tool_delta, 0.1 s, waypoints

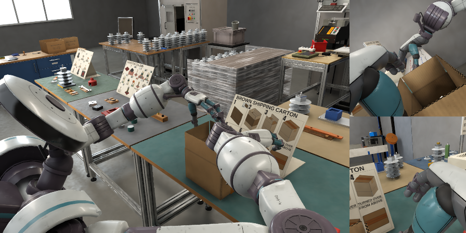R 306 566 942, 30 74 60, 95 -26 -16, 76, tips 21 10 153, 34 106 155, 9 107 154. L 117 542 1134, 34 85 -41, -53 53 67, 119, tips 22 25 146, 30 -140 147, 5 -141 149. Base. Camera 796, -2 41 91, 100 5 0

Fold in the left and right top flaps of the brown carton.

R515469522499499500501t500500500i500500500m500501501 L499476530t500500500i500500500m500500500 B500500500
